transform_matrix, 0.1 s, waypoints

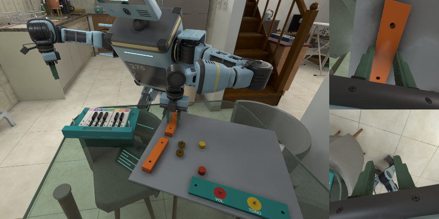R 419 -352 136, -1 0 -100, -47 -88 0, 32. L 385 285 34, -1 0 -100, -13 99 0, 31. Base. Camera 940 481 479, -77 -33 -55, -41 91 2
right matrix: 0.882 -0.471 -0.006 0.419 -0.471 -0.882 -0.001 -0.352 -0.004 0.004 -1.000 0.136; gripper: 0.032
left matrix: -0.991 -0.132 -0.012 0.385 -0.132 0.991 0.003 0.285 0.011 0.004 -1.000 0.034; gripper: 0.031
base: 0.000 0.000 0.000

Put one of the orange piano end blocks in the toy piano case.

right matrix: 0.884 -0.467 -0.004 0.419 -0.467 -0.884 -0.009 -0.352 0.000 0.010 -1.000 0.136
left matrix: -0.991 -0.132 -0.011 0.385 -0.133 0.991 0.002 0.285 0.010 0.003 -1.000 0.042; gripper: 0.021
